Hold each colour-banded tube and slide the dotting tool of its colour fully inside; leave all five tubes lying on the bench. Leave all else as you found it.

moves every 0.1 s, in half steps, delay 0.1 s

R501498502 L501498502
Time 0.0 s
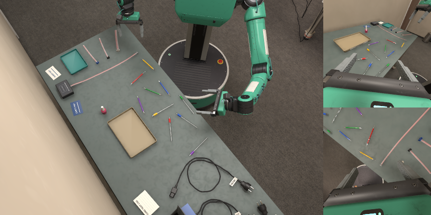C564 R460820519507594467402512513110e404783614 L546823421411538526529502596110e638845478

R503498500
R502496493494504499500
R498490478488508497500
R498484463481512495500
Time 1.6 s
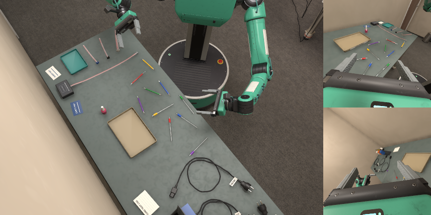C564 R468769474529500404433572479110e401794601 L546823421411538526529502596110e638845478

R587408523455450482500
R594432538467444491500e497504461 Le497500500
R600458551476438499500e497498461
R611478565482428509500e499494454
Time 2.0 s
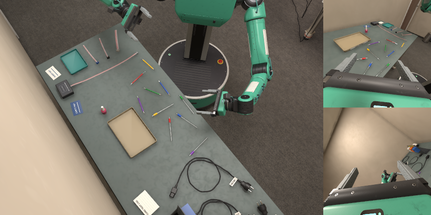C564 R483756478556475421452568445110e400796595 L546823421411538526529502596110e638845478

R601516563495434522500e501492456
R582544558505442529500e499490460 Le497498500
R567564554514450537500e501488463
R549578548521458542500e503488465
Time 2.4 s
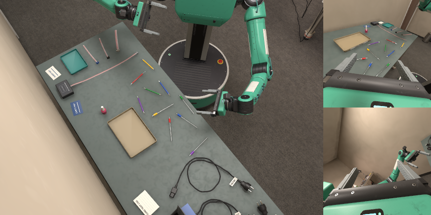C564 R503761492589486457474561425110e399794587 L546823421411538526529502596110e638845478

R531586539523466545500e502484468
R514588530525476547500e503482472
R500584523526484548500e503482472
R490578516523490548500e501484476
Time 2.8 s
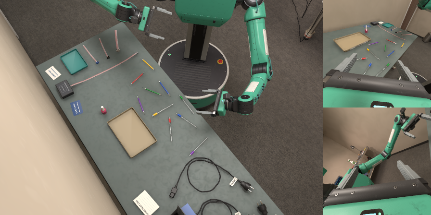C564 R508780499595523480469565431110e400791581 L546823421411538526529502596110e638845478

R482568509521496542500e504484476
R478556505519500536500e503482482
R480544503514500530500
R483532504509502524500
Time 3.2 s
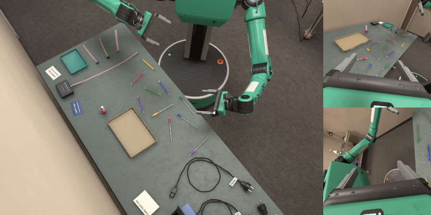C564 R504794501584553488452564440110e400787578 L546823421411538526529502596110e638845478

R488520502508502517500
R494508502505502509500
hold
hold
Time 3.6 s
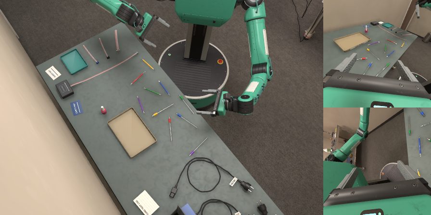C564 R501798501578561490445561444110e400786576 L546823421411538526529502596110e637845478

hold
hold
hold
R505496503
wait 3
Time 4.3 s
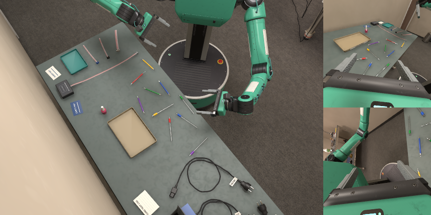C564 R501797501578561490445561444110e401786576 L546823421411538526529502596110e638845478

hold
Re499510493
Re498522488
Re500524484
Re500524484
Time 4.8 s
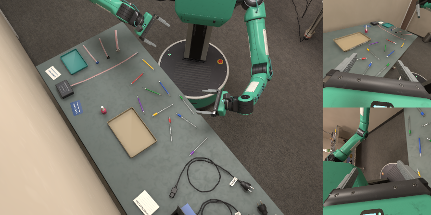C564 R501797501578561490445561443110e400788575 L546823421411538526529502596110e638845478

Re500522487
Re500522487
Re500524484
Re502524480
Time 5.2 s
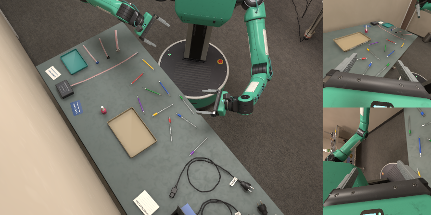C564 R501797501578561490445561443110e400793573 L546823421411538526529502596110e637845478

Re503528482 Le496498498
Re505532481
Re505532481
Re507534477
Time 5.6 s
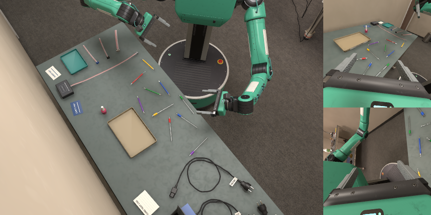C564 R501797501578561490445561443110e401799571 L546823421411538526529502596110e637845478

Re507538477
Re508538475
hold
hold
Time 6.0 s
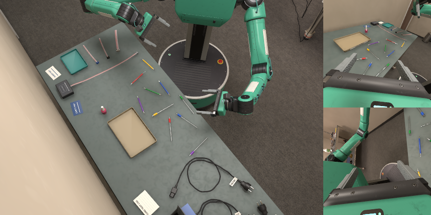C564 R501797501578561490445561443110e402806567 L546823421411538526529502596110e637845478

hold
hold
R501500502 L502498499496500501500
L499498493491498502500
L496498485487496503500
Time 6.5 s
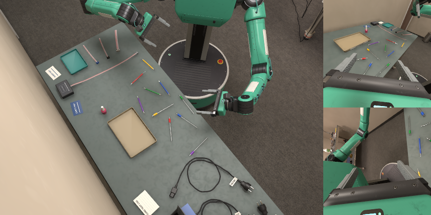C564 R501798501578561490445561443110e402807567 L546823420411538525529505596110e637845478

L495496478480494503500
L495496471471492502500
L494494464464490503500
L495492455457490504500
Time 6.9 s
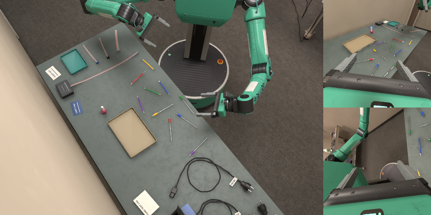C564 R501798501578561490445561443110e402807567 L544823416410540516525519595110e637845478

L496488447450488502500e502490496
L499484442443486499500
L503478436435486498500
L506472431428486493500
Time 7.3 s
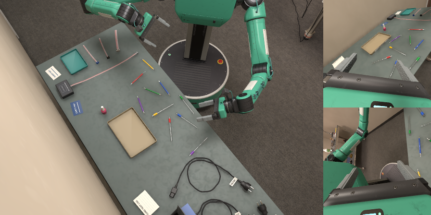C564 R501798501578561490445561443110e402807567 L543820402409540490516558580110e637843477

L509464428423486490500
L515454429418486487500
L521444430411484482500
L524432434404482477500e498494497
